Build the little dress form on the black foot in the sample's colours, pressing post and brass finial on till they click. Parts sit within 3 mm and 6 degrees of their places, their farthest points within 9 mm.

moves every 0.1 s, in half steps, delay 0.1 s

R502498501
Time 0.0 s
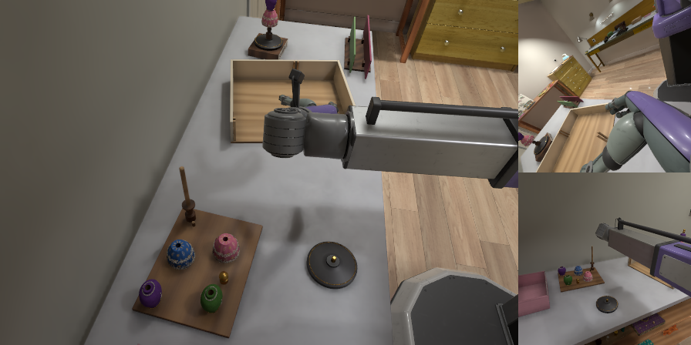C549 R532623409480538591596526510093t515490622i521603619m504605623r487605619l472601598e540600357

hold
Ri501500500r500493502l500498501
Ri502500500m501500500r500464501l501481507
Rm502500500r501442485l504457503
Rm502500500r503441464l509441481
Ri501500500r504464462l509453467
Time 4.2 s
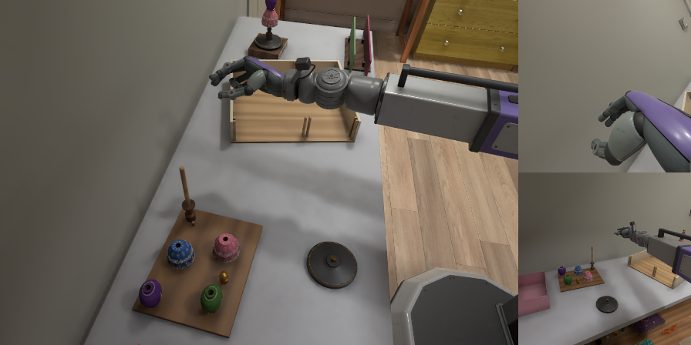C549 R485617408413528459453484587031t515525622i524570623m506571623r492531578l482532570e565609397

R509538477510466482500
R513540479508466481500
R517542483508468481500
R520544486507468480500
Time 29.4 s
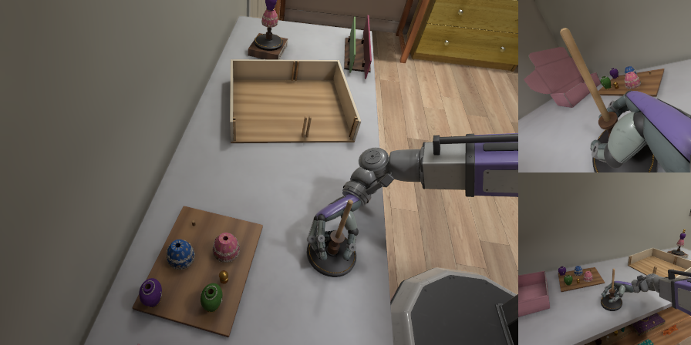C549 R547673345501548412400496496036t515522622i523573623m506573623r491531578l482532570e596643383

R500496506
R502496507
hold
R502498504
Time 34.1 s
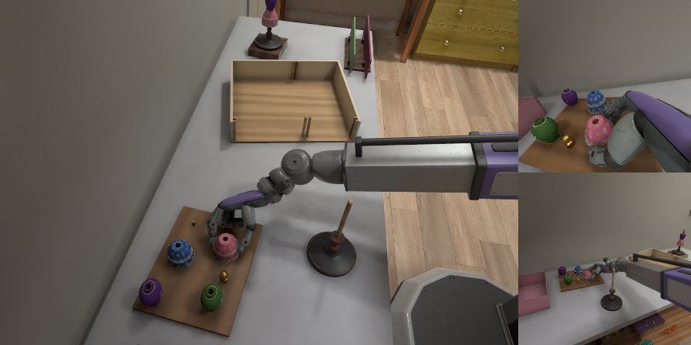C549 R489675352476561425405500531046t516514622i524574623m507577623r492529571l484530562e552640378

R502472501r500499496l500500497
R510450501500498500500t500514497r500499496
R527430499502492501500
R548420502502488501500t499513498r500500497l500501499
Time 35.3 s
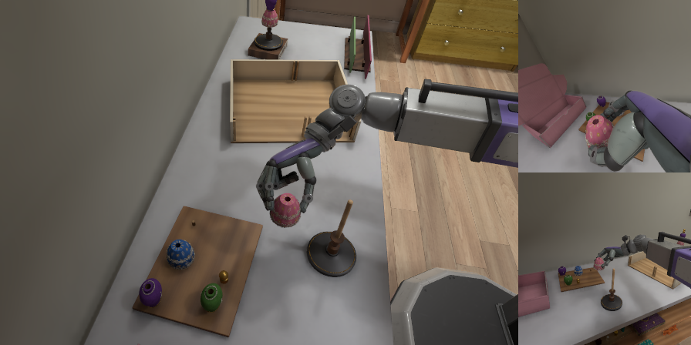C549 R520638352497563422400500503046t515515622i523575623m507578623r492529564l483531556e572609384

R578428501500478500500
R567440502498480499500
R548454502498486499500
R528472501500490500500
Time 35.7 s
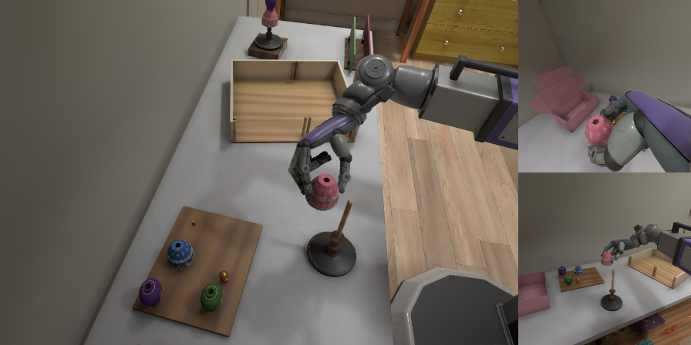C549 R536624352508563423401500490046t515515622i523575623m507578623r492529564l483531556e583596387

R513486500
hold
R502498501498500499500
hold
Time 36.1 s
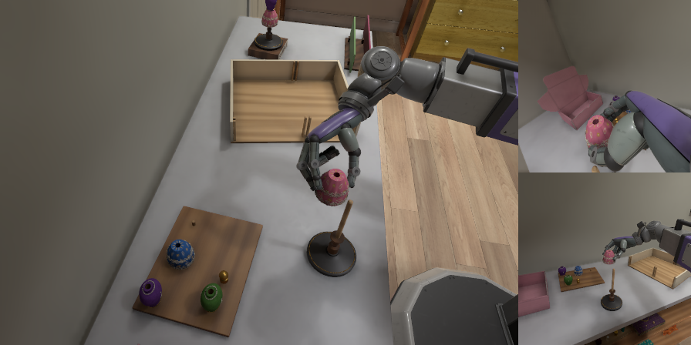C549 R537623352510563423401500487046t515515622i523575623m507578623r492529564l483531556e583595388

hold
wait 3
R513498500
R524498499
R537498500497500500500
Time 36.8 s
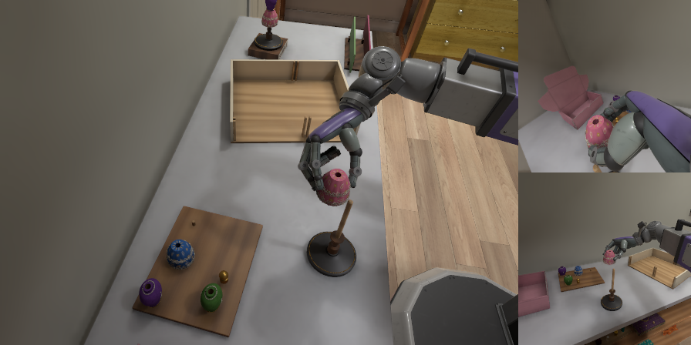C549 R540623352510563423401500487046t515515622i523575623m507578623r492529564l483531556e585595387

R544500501
R540506500497500500500
R530510499
R516514500498500499500
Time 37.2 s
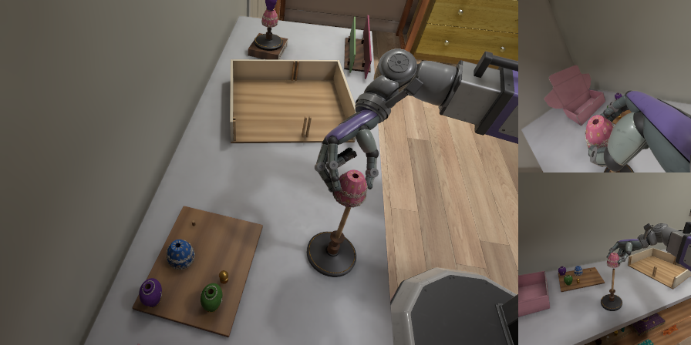C549 R546624352510562422401500488046t515515622i523575623m507578623r492529564l483531556e591596387

R507516501
R502516501
R500514500
R500514500t501513498i500496500m499490498
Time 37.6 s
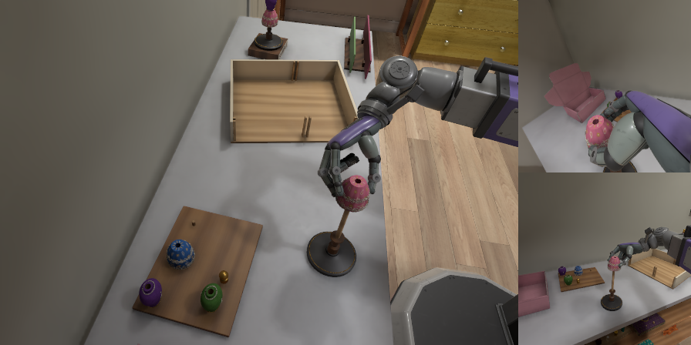C549 R547627352510561422401500488046t515515622i523575623m507578623r492529564l483531556e593599387

R502512501
R502508501
hold
hold
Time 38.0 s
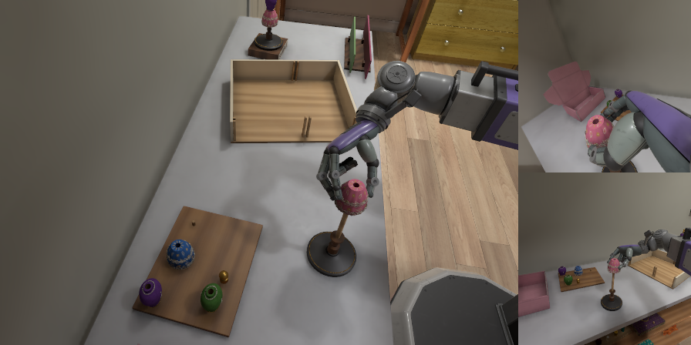C549 R547629352510561422401500488046t516515622i523575623m506578623r492529564l483531556e593601387

hold
R502512501
R502528501
R502544501
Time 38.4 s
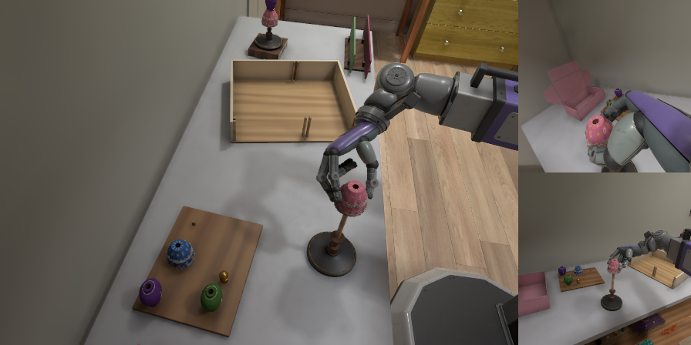C549 R547632352510561422401500488046t516515622i523575623m506578623r492529564l483531556e593603387

R502554501
R502560501
R502562501
R502562501
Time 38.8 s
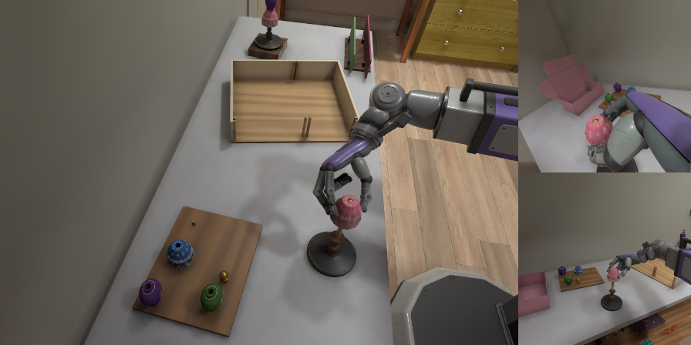C549 R547642352510561422401500488046t516515622i523575623m506578623r492529564l483531556e593610387

R502560501t499513498i500496499
R502552501
R502546501
R502534501
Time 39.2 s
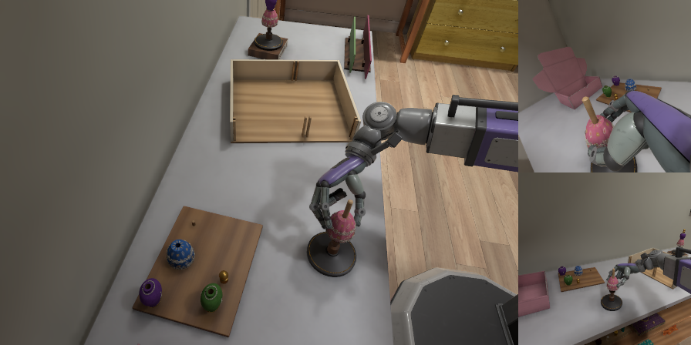C549 R548655352510561421401500488046t516515622i524574623m506577623r492529564l483531556e592622388

R502522501
R502510501
hold
hold
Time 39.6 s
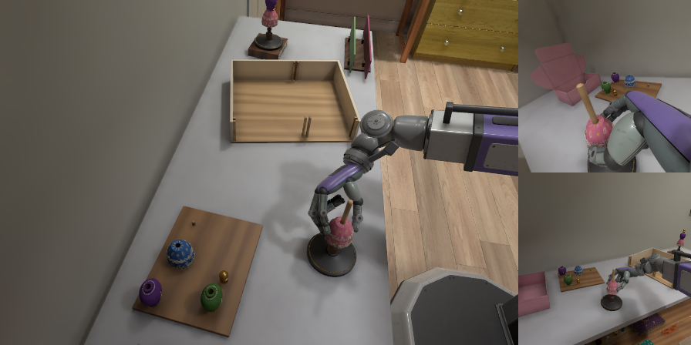C549 R548658352510561422401500488046t516515622i524574623m506578623r492529564l483531556e592625388

Rt499506499i500498500m500495499r500500499
Rt501500500i499500500m499500500r500499500l501500500
Rt500499500i500501500m500501500r499500500l499500500
Rr500501500l499500500
R500498500t499499500i500501500m500501500l500500501
Ri500501500m500501500l501500500
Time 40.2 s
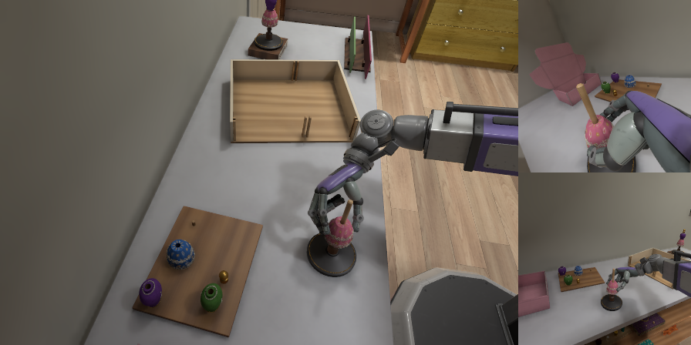C549 R548658352510561422401500488049t516513622i524576623m506579623r492529564l482531556e592624388

Rt500495500i500505500m500505500l501500501
R502498501t500493499i500510500m500508499r500499505l500500506
Rt499493500i500511500m500509500r499501506l500500509
Rt499497500i500508500m500505500r499501506l500501510
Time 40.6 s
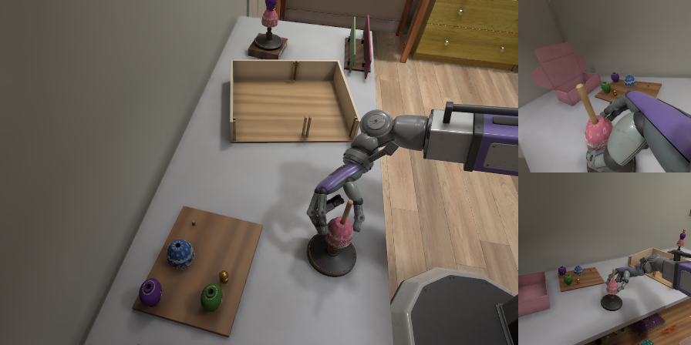C549 R547658352510561422401500488059t516508622i524581623m506584623r492529566l483531558e592624387

Rr499502505l500501505
R499496510l500501504
R498494527r500501503
R492482546t500503500i500497500m500498500r500500504l500501504
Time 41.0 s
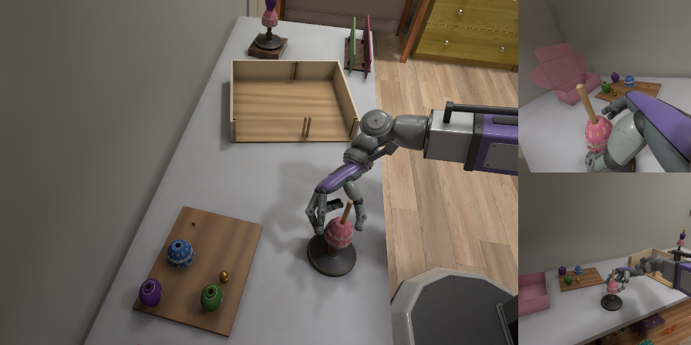C549 R547658353510561422401500488069t515505622i524589623m506589623r491531574l482532566e592624388

R483466559500504500500t500505500i500499500r500500502
R470444548500510500500t500501500m500499500r500500501
R456422515499518502500t500501500i500499500m500499500
R446410483499524502500t500505499i500496500m500497499r500499499l501500500
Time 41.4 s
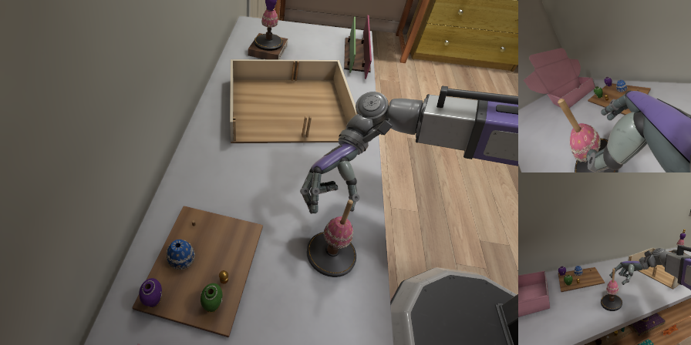C549 R544652363507561421400500491064t515509622i524588623m506587623r491531578l482532570e590619396

R439408469499530502500t500499500i500499500m501500500r500499500l500500501
R432412466499532502500t500499500r499500500
R426418466497534500500m500501500r500501500l500500501
R422430462496538502500
